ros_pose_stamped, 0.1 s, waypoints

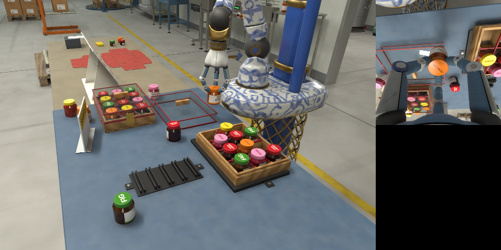R 356 146 145, 1 -1 -100, 57 82 -1, 37, tips 0 -26 146, 22 13 146, -23 14 146. Base. Camera 879 1001 545, -38 -78 -49, -91 43 2
pose: {position: {x: 0.3563, y: 0.1463, z: 0.1452}, orientation: {x: 0.299, y: 0.954, z: -0.004, w: 0.005}}
gripper: {position: 0.0366}
thumb: {thumb_x: 0.0000, thumb_y: -0.0260, thumb_z: 0.1462}
index: {index_x: 0.0222, index_y: 0.0128, index_z: 0.1461}
middle: {middle_x: -0.0234, middle_y: 0.0139, middle_z: 0.1461}
base: {forward: 0.0000, left: 0.0000, turn_left: 0.000}

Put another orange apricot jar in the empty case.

pose: {position: {x: 0.3485, y: 0.2091, z: 0.1469}, orientation: {x: 0.121, y: 0.993, z: -0.002, w: -0.001}}
gripper: {position: 0.0228}
thumb: {thumb_x: 0.0000, thumb_y: -0.0100, thumb_z: 0.1399}
index: {index_x: 0.0044, index_y: 0.0019, index_z: 0.1373}
middle: {middle_x: -0.0053, middle_y: 0.0029, middle_z: 0.1379}
base: {forward: 0.0000, left: -0.0006, turn_left: 0.000}
